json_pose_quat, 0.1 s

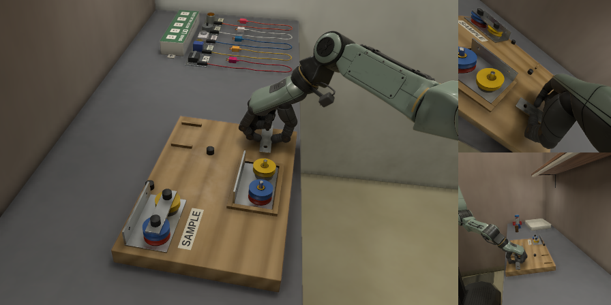R 487 -392 39, 0 0 -100, 100 -9 0, 10, tips 22 35 129, 24 74 131, 8 53 80, -13 49 72. Base. Camera 543 410 633, 3 -78 -62, -100 -6 3
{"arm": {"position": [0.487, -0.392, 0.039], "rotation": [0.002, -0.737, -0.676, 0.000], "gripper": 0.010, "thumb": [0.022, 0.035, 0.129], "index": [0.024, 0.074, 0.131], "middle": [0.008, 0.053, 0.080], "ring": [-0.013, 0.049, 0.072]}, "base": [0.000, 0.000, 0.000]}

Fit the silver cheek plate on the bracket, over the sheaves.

{"arm": {"position": [0.488, -0.384, 0.064], "rotation": [0.002, -0.738, -0.675, 0.000], "gripper": 0.000, "thumb": [0.022, 0.043, 0.126], "index": [0.025, 0.066, 0.127], "middle": [0.008, 0.053, 0.077], "ring": [-0.013, 0.050, 0.070]}}
